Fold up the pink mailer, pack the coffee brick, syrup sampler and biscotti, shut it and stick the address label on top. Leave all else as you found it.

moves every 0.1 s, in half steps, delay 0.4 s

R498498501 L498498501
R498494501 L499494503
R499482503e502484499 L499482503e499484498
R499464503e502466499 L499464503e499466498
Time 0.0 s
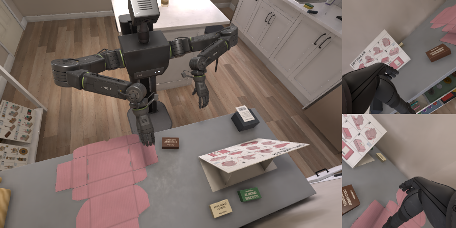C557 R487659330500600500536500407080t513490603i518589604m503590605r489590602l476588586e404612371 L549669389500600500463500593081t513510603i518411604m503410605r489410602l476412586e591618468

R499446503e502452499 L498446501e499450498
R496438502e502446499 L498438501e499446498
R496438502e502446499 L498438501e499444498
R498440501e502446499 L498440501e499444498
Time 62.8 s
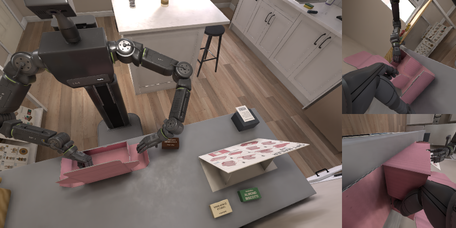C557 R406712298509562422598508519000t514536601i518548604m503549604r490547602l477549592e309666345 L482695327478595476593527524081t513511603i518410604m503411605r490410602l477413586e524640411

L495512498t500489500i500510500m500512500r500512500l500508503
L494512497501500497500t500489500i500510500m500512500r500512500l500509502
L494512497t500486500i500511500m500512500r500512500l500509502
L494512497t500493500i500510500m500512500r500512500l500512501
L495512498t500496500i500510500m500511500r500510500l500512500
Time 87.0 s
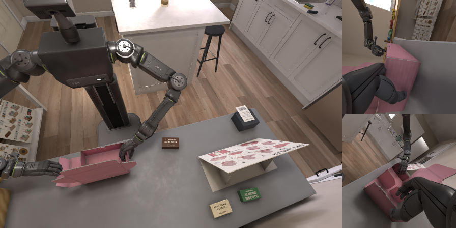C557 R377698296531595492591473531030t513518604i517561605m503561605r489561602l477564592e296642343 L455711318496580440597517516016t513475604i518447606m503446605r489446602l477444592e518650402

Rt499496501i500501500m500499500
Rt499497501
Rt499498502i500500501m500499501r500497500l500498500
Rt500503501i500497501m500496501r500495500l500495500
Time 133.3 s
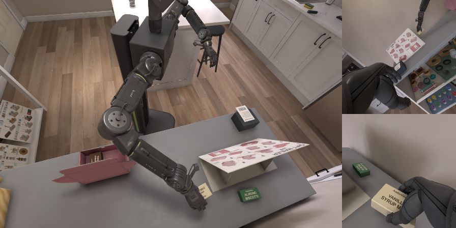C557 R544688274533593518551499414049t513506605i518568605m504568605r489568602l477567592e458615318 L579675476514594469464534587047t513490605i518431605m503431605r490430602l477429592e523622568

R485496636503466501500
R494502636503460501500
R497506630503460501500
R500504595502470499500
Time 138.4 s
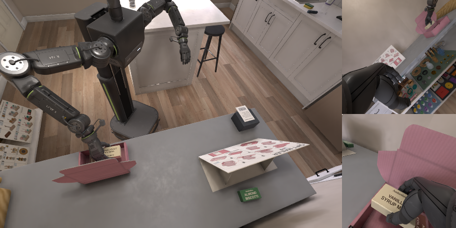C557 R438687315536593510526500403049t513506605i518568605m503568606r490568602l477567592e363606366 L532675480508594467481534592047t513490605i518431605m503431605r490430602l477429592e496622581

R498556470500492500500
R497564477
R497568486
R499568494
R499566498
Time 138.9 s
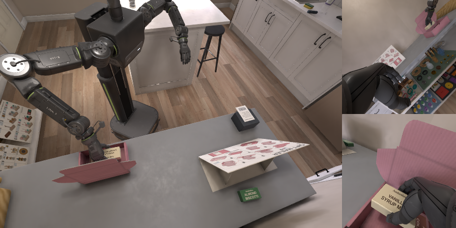C557 R438690313536593510528500404049t513506605i518568605m503568606r490568602l477567592e364607365 L532675480508594467481534592047t513490605i518431605m503431605r490430602l477429592e496622581

R500562500
R500550500
R501534502
R499516503
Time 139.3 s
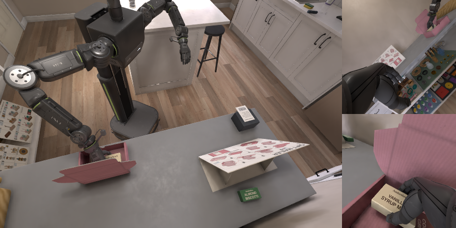C557 R438702309536593511530500405049t513506605i518568605m503568606r490568602l477567592e367615360 L532675480508594467481534592047t513490605i518431605m503431605r490430602l477429592e496622581

Rt502529495
hold
hold
R498500501
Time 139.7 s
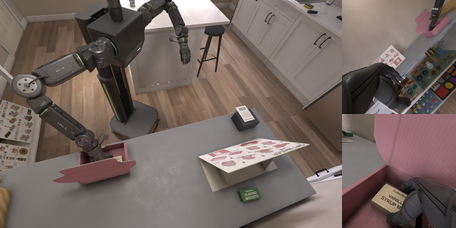C557 R438711309536593511530500405049t513506605i518568605m503568606r490568602l477567592e368623359 L532675480508594467481534592047t513490605i518431605m503431605r490430602l477429592e496622581

hold
Rt500515499i499492499m500496499r500498500l500499500
Rt499500500i499500500m500499500r499500500l500501500
Rt500499500i500501500m500501500r500501500
Rt500499500i500502500m500502500r500502500l500502500
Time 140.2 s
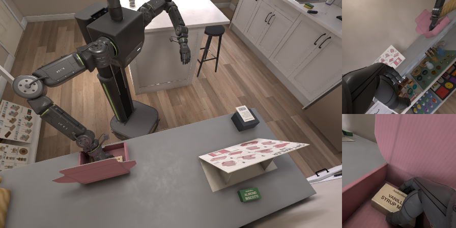C557 R438712309536593511530500405050t514505605i518568605m503568606r490568602l477567592e367624359 L532675480508594467481534592047t513490605i518431605m503431605r490430602l477429592e496622581

Rt500499500i501502500m500503500r501503500l500503500
Rt500498500i500503500m500503500r500503500l500503500
Rt499494500i500508500m500509500r500509500l500508499
Rt499496500m500507500l500508499
Rt499499500
hold
Rl500502499
hold
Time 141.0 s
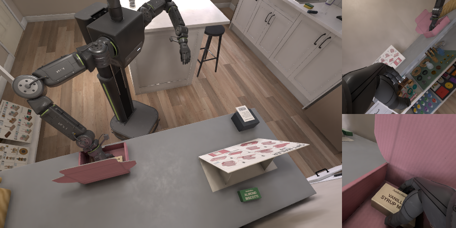C557 R438712309536593511530500405062t514500605i518575605m503575606r490575602l477574591e367624359 L532675480508594467481534592047t513490605i518431605m503431605r490430602l477429592e496622581

hold
R497462504l499502499
R497426508
R497398513
R500392518500496500500t500497500i500503500m500504500r500504500l499505498
R508402537499490503500t500493500i500507500m500507500r499507500l499508497
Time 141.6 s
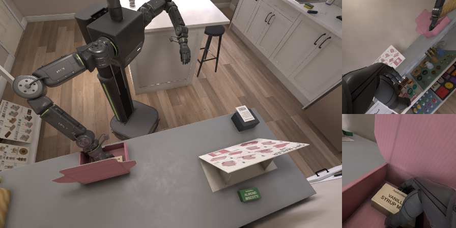C557 R438712309536593511530500405065t513500605i518578605m503578606r490578602l478578591e368624359 L532675480508594467481534592047t513490605i518431605m503431605r490430602l477429592e496622581

R515418560499480503500i500506500l500506497
R525436588498470505500l500504498
R531450608497462508500
R535456619496458509500
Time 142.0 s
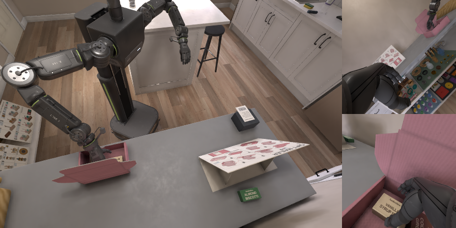C557 R437696311535593511530500405068t513499605i518580605m503580606r490580602l477579590e366612362 L532675480508594467481534592047t513490605i518431605m503431605r490430602l477429592e496622581

R532462619496458509500
R523472587498470505500
hold
hold
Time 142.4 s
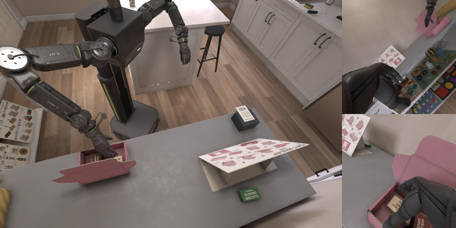C557 R442685326529595515546500411079t513493604i518585605m503585606r489585602l477583588e365600367 L532675480508594467481534592047t513490605i518431605m503431605r490430602l477429592e496622581

hold
R500500500500498500500
hold
B503499504
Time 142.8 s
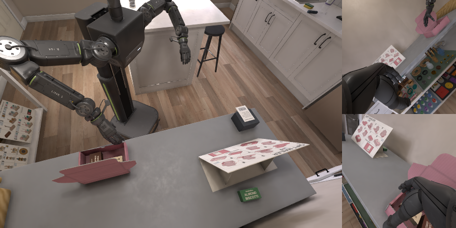C557 R445681339523596517559500420079t513493604i518585605m503585606r489585602l477584588e365594370 L532675480508594467481534592047t513490605i518431605m503431605r490430602l477429592e496622581

B512495514
B524489528
B536484542
B546480554
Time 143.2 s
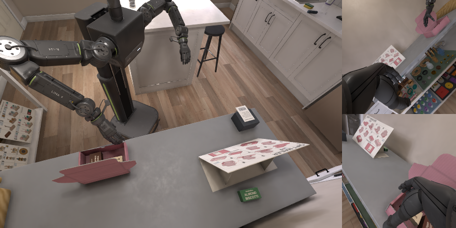C557 R446681339523596518560500420079t513493604i518585605m503585606r489585602l477584588e365593370 L532675480508594467481534592047t513490605i518431605m503431605r490430602l477429592e496622581

B553478562
B556477566
B556477566
B553478563
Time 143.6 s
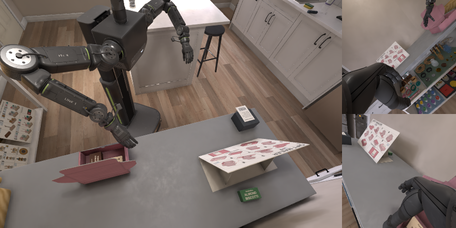C557 R467680333522596520568500426079t513493604i518585605m503585606r489585602l477584588e380593358 L539674482511594467472535590047t513490605i518431605m503431605r490430602l477429592e494622578

B547480556
B538484545
B527488532
B514494517
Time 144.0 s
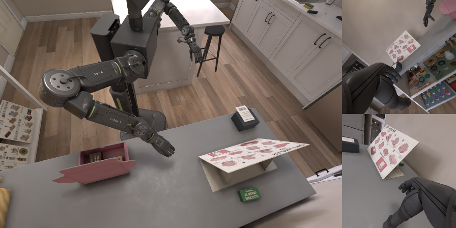C557 R512681325517596524581500441079t513493604i518585605m503585606r489585602l477584588e421593334 L554675485517594471455534583047t513490605i518431605m503431605r490430602l477429592e491622572

hold
hold
R495498503
hold
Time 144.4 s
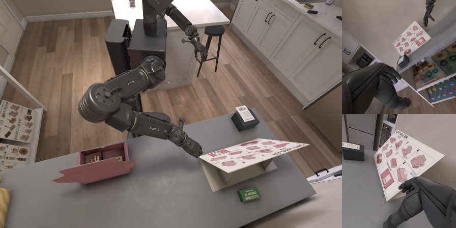C557 R541681325513596526587501451079t513493604i518585605m503585606r489585602l477584588e453593322 L564675489520594473445534577047t513490605i518431605m503431605r490430602l477429592e489622567

hold
hold
hold
hold
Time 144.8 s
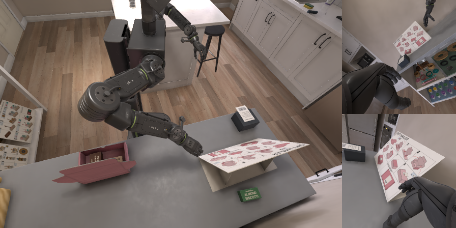C557 R540680326514596526587500452079t513493604i518585605m503585606r489585602l477584588e455593321 L562675490521594473445534576047t513490605i518431605m503431605r490430602l477429592e488622567

R484508461502516499500
R474518419503530496500
R464524388503542496500
R461524381503546496500
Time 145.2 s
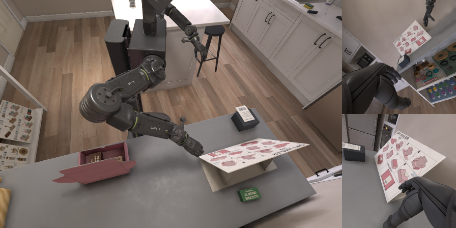C557 R540681326514596526587500452079t513493604i518585605m503585606r489585602l477584588e455593321 L563675490521594473445534577047t513490605i518431605m503431605r490430602l477429592e489622567

R463520382503548496500
R472516384504546495500
R487506387503544496500
R503494393503542496500
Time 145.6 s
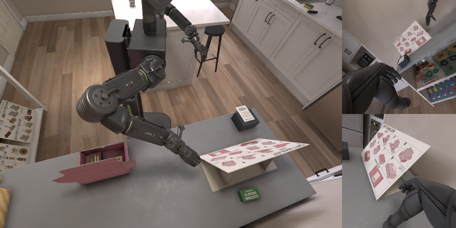C557 R536684313520595524578500438079t513493604i518585605m503585606r489585602l477584588e452595322 L563675490521594473445534576047t513490605i518431605m503431605r490430602l477429592e489622567

R519480398503536496500
R535468403502530495500
R553454407500524496500
R567444411500522496500
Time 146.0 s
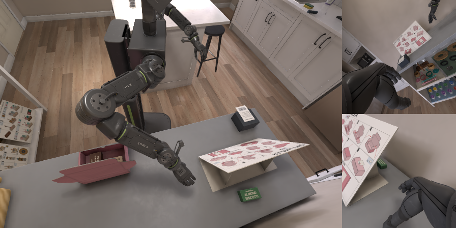C557 R532686293528594521559500419079t513493604i518585605m503585606r489585602l477584588e450599322 L563675490521594473445534576047t513490605i518431605m503431605r490430602l477429592e489622567

R575438414500520496500
R580434416500522496500
R581432417502522495500
R577434422502520495500
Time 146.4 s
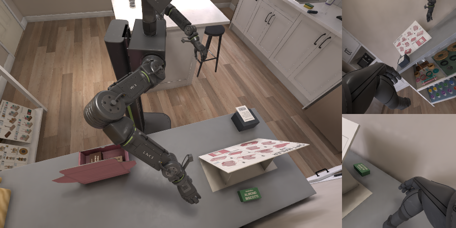C557 R538681276533593517544500410079t513493604i518585605m503585606r489585602l477584588e458597318 L563675490521594473445534576047t513490605i518431605m503431605r490430602l477429592e489622567

R553452446502514495500
R528474472
hold
hold
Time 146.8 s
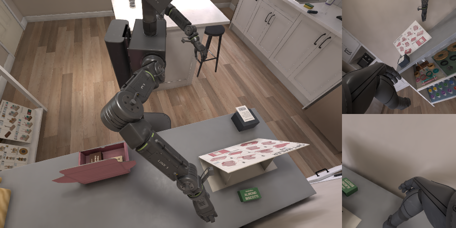C557 R552670261537592513533500405079t513493604i518585605m503585606r489585602l477584588e472594315 L563675490521594473445534576047t513490605i518431605m503431605r490430602l477429592e489622567

hold
hold
R498502501 L498502501
R498512501e497516499 L498512501e500514500
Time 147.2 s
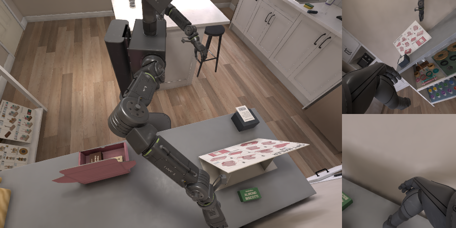C557 R557666256539591512528501404079t513493604i518585605m503585606r489585602l477584588e476597313 L563675490521594473445534577047t513490605i518431605m503431605r490430602l477429592e489622567

R496528502e497532499 L498528501e500530500
R496544502e497546499 L498546501e500544500
R498558501e502552499 L498560501e503552501
R498556501e504554498 L498558501e503552501
R498554501e502552499 L498554501e500552500
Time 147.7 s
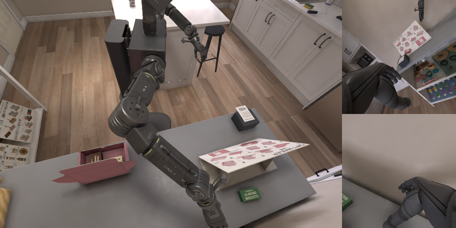C557 R557666256539591512528500404079t513493604i518585605m503585606r489585602l477584588e476598313 L563675490521594473445534577047t513490605i518431605m503431605r490430602l477429592e489622567

R499548503e500550500 L498550501e500550500
R499548503e500550500 L498550501e500550500
R499548503e500550500 L498550501e500550500
R498548501e500550500 L499548503e500550500
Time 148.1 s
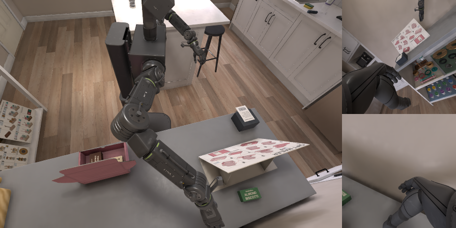C557 R557675256539591512528500404079t513493604i518585605m503585606r489585602l477584588e476606313 L563684489521594473445534576047t513490605i518431605m503431605r490430602l477429592e489630567

R498548501e500550500 L498548501e498550501
R498546501e500550500 L496546502e498548501
R498548501e500550500 L496548502e500550500
R498542501e498548501 L498544501e498548501
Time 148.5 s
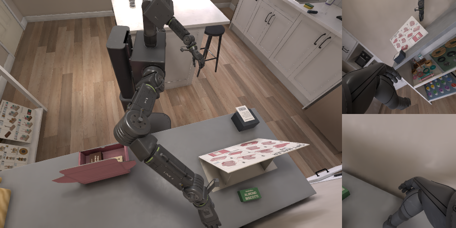C557 R557684256539591512528500404079t513493604i518585605m503585606r489585602l477584588e476615313 L563693489521594473445534576047t513490605i518431605m503431605r490430602l477429592e489639567

R496532502e496544502 L498534501e497544499
hold
hold
hold
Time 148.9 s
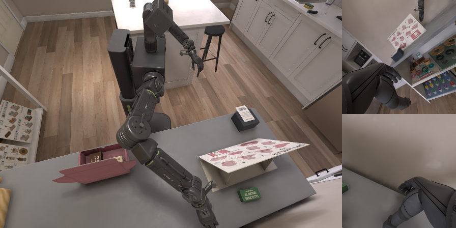C557 R557692256539591512528500404079t513493604i518585605m503585606r489585602l477584588e476623313 L563701490521594473445534577047t513490605i518431605m503431605r490430602l477429592e489648567

R498500501
hold
hold
R503500501
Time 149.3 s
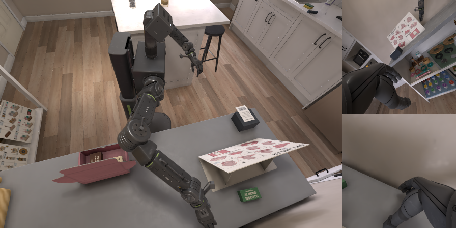C557 R557697256539591512528500404079t513493604i518585605m503585606r489585602l477584588e475629313 L563706490521594473445534576047t513490605i518431605m503431605r490430602l477429592e489653567

R522506507503494494500
R545514513506490486500
R564520519509486482500
R571520520510484479500
R571520520510484479500
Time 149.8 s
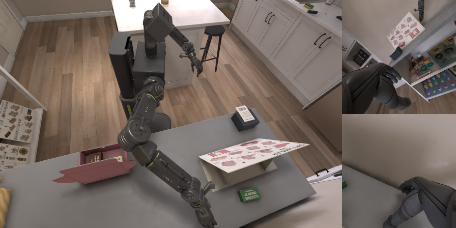C557 R557697256539591512528500404079t513493604i518585605m503585606r489585602l477584588e476629313 L563706490521594473445534577047t513490605i518431605m503431605r490430602l477429592e489653567

R569520520509484478500
R571520520509484478500
R572520521510484479500
R572520521510484479500
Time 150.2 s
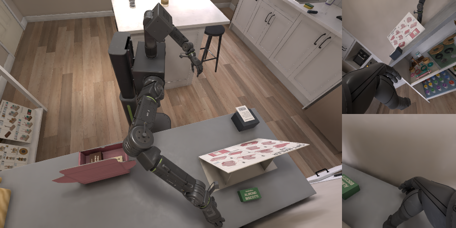C557 R568700259547586520536502407079t513493604i518585605m503585606r489585602l477584588e479636310 L563706489521594473445534577047t513490605i518431605m503431605r490430602l477429592e489653567

R572520521510484479500
R571520520509486478500
R566518520507486478500
R546514515
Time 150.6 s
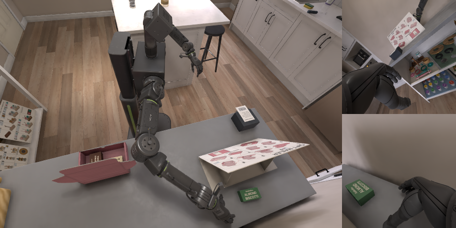C557 R581704262555578530546502411079t513493604i518585605m503585606r489585602l477584588e484647308 L563706489521594473445534577047t513490605i518431605m503431605r490430602l477429592e489653567

R522506509503496492500
hold
hold
R498498501
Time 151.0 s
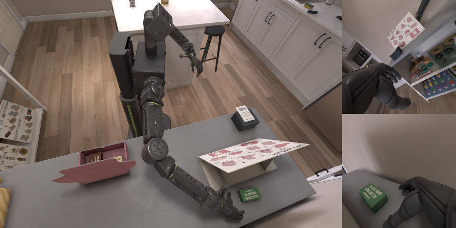C557 R594707266560569539554501416079t513493604i518585605m503585606r489585602l477584588e494655308 L563706489521594473445534577047t513490605i518431605m503431605r490430602l477429592e489653567

hold
hold
R512502510
R525506518
R536510526 L499500503
